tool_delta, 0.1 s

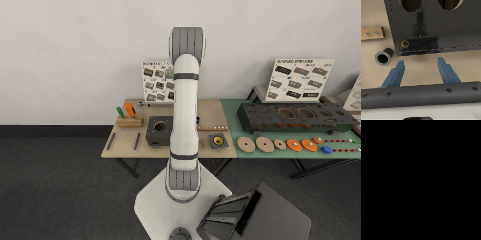R 24 657 603, -1 100 0, -100 -1 0, 64. Base. Head -45 51. Camera 806, 0 78 63, 100 0 0

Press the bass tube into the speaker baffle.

R487446511501499500500 B500500500
